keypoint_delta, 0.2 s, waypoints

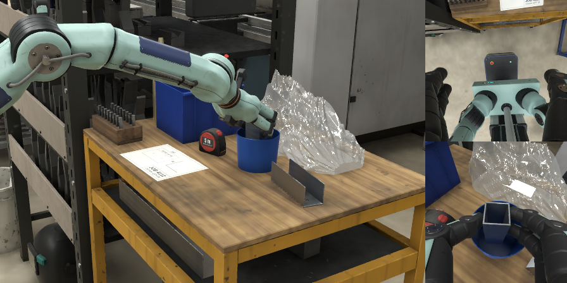R 110 462 1377, 39 61 69, 87 -1 -48, 34, tips 0 -28 176, 15 28 178, -15 28 178. L -423 174 1381, 0 100 0, 52 0 -86, 152, tips 0 92 177, 15 -91 178, -15 -91 178. Camera 1558, 0 35 94, 100 -1 0

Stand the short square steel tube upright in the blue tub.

R499500500513499493488499507t500505498i500495499m500495498 L500500500
